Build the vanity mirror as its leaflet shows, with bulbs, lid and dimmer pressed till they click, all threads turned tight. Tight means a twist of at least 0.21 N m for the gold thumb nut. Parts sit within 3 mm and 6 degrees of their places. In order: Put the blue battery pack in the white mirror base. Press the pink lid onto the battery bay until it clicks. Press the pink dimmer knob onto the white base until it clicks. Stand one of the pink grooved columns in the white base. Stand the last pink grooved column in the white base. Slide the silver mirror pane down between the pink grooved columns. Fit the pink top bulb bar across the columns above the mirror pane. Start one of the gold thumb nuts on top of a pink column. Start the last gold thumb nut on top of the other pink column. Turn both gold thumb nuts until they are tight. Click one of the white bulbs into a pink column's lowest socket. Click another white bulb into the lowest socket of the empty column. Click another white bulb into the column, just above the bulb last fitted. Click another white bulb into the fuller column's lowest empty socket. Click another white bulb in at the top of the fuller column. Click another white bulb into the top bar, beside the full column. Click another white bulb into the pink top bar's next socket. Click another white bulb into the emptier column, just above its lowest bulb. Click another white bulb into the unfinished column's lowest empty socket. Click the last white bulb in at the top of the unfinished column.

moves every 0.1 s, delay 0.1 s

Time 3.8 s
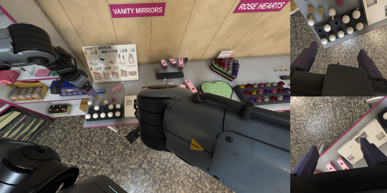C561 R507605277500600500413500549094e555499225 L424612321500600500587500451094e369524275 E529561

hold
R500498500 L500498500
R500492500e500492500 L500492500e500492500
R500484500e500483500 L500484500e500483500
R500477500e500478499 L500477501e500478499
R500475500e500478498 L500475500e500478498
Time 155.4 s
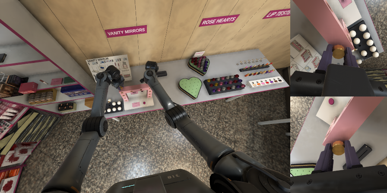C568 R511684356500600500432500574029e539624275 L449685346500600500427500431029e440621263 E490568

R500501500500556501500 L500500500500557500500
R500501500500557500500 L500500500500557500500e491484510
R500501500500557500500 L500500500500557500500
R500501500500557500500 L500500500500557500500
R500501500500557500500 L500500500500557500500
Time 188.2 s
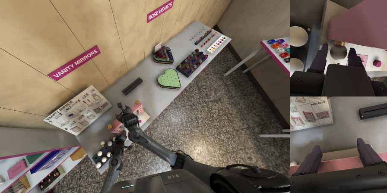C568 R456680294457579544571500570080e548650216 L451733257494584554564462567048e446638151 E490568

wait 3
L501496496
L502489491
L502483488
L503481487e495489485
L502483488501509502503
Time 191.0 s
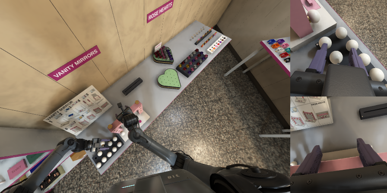C568 R456680294457579544571500570080e548650216 L425725235577564500499501400051e379619191 E490568

hold
L502513499500500500496
L502525499
L503528500
L501524499499500500500
L500516499
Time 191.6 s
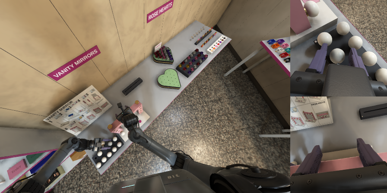C568 R456680294457579544571500570080e548650216 L426736235577564500499500400047e385627199 E490568

L501508499500500501460
L501503498500500501460
L501502498500500500464
hold
hold
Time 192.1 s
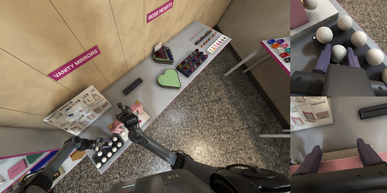C568 R456680294457579544571500570080e548650216 L425738235577564500499500400035e386628200 E490568

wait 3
L501500498
L501488498
L503475498500499501500
L512472498500495504500
L523474498501491508500
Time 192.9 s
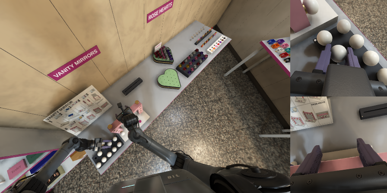C568 R456680294457579544571500570080e548650216 L427730235574567502502500400035e381621190 E490568

L532476500502491510500
L540477505504492512500
L548481510507494513500
L551486513508497514500
L551490516508500514500
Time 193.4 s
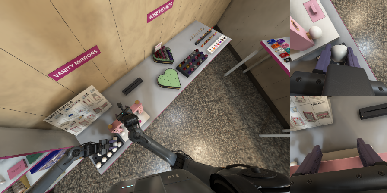C568 R456680294456579544571500570080e548650216 L447719238558580516514510401035e380616176 E490568

L550494519509502514500
L548497521509503515500
L548500523510505516500
L546502526511506517500
L545505528511507517500
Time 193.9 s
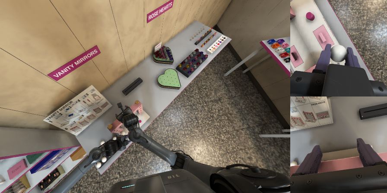C568 R456680294457579544571500570080e548650216 L476717251532590530500532405035e398634177 E490568

L542507531510508518500
L539510534511509520500
L536512538512510521500
L530515541513511523500
L523517545514511525500
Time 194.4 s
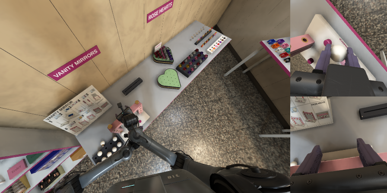C568 R456680294457579544571500570080e548650216 L495722269508589544473545415035e420647205 E490568

L515519548514510525500
L508519548514509524500
L499519545513508523500
L495515534510506518500
L496507516505503509500
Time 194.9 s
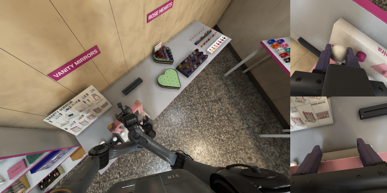C568 R456680294457579544571500570080e548650216 L500732295480572567438544435035e447646229 E490568

hold
L500501498
hold
L499501500
L496502502
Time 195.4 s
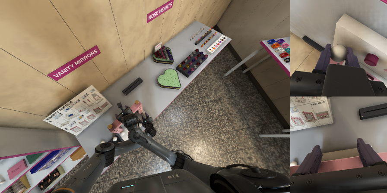C568 R456680294457579544571500570080e548650216 L499733297478569569435543437035e448645229 E490568

L494502504
L493501505
L494501504
hold
hold
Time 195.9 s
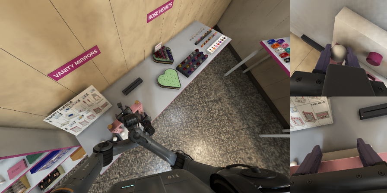C568 R456680294457579544571500570080e548650216 L496733300478569569435543437035e446645229 E490568

hold
L495501505
L490501510
L489500511
L488501512500499500500
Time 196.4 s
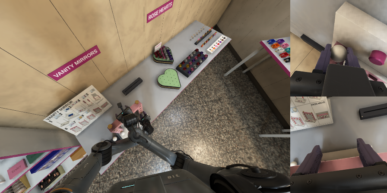C568 R456680294457578544571500570080e548649216 L494733301479570569435542437035e443645230 E490568

R504505497499500499500 L487501512
L488501512
L492501508
L496501503
L499501500
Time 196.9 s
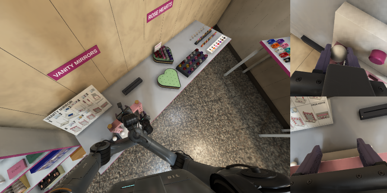C568 R456680294456578544571500570080e548650216 L494733301480570569434542437035e443645230 E490568

L502501498
L502501497
hold
hold
L503501497500499500513
hold
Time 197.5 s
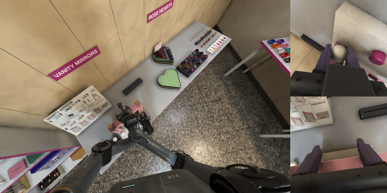C568 R456680294457579544571500570080e548650216 L495733301479569569435542437035e445645230 E490568

hold
hold
hold
hold
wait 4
L502497496
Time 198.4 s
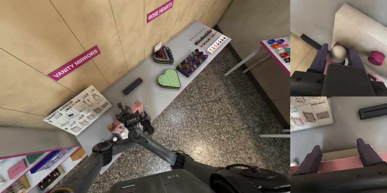C568 R456680294457578544571500570080e548650216 L495733301478569569435542437048e445645230 E490568

L504491489
L505487485
L506485483
L503485476500500495503
L497486465500500487500
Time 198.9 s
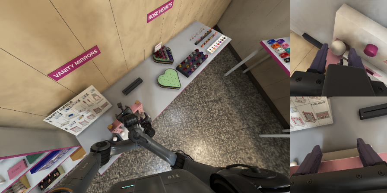C568 R456680294457578544571500570080e548650216 L497727294479569569436543437048e439645230 E490568

L490488456499501480500e447498484
L486489453498501477500e440494477
L483489453497501476500e438489471
L482489454496501475500e438483469
L479491456495501475500e439476471
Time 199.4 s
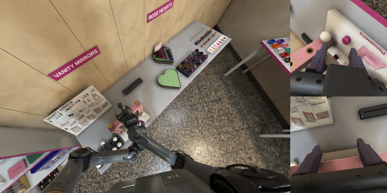C568 R456680294457578544571500570080e548650216 L488719268512575565458564435051e408640217 E490568

L476493457493501474500e441469474
L472495459490501474500
L468497462487502475500
L465500466485502476500
L461503471482501477500
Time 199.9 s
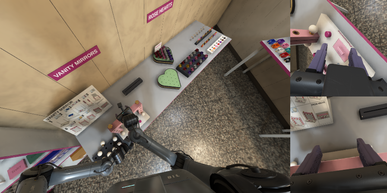C568 R456680294457578544571500570080e548650216 L474717249544573552485564424051e379620205 E490568

L458507477479502478500
L455510484476502481500
L453512491475502484500e489478510
L453514499474502487500
L456514507474503490500
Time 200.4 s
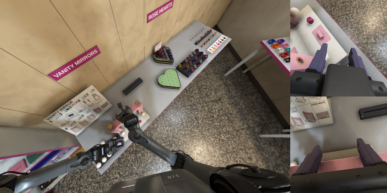C568 R456680294457578544571500570080e548650216 L447722240572567518501525403051e370606207 E490568

L462514512476503493500
L473510512483502496500
L488505507492500498500
hold
hold
